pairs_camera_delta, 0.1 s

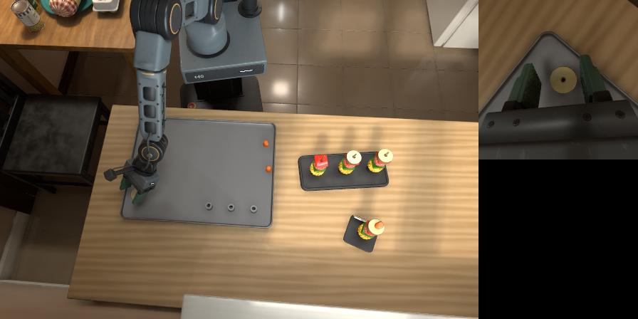R -328 100 1006, -48 72 50, -70 -66 28, 52. Camera 1865, -4 -35 -94

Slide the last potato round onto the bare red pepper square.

position x=+0 y=+6 z=+17
